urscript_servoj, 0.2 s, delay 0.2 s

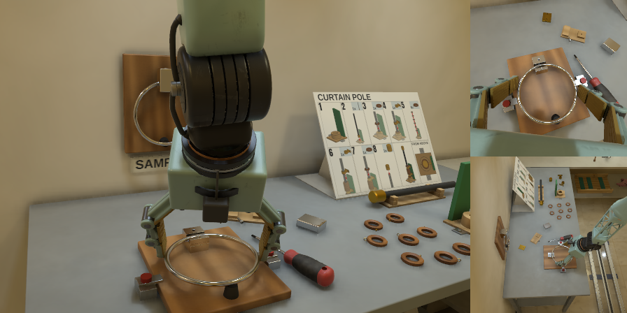R joints 55 54 116 136 22 14, 574 -622 48, 46 -20 -87, -40 -92 0, 157. Torso joints 182. Camera 44 -387 383, 86 -43 -28, -43 -90 6
servoj([0.9594, 0.9409, 2.0261, 2.3709, 0.3862, 0.2464])
rq_move(27)
set_torso([0.182])

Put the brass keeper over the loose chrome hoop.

servoj([0.9595, 0.9355, 2.0274, 2.3628, 0.3835, 0.2553])
rq_move(10)
